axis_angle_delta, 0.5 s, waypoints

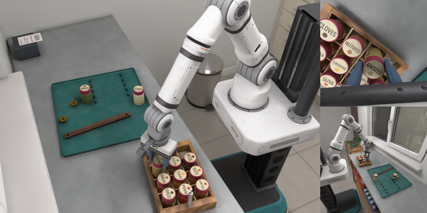R 496 169 110, 0 0 -100, 64 -77 0, 44. Base. Camera 714 812 1071, -23 -66 -71, -95 32 0

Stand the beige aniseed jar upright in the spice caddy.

position: 0.1 -0.1 -3.2; rotation: 0.41 -0.91 0.05 0.2; gripper: 5.5
base: 0.0 0.0 0.0
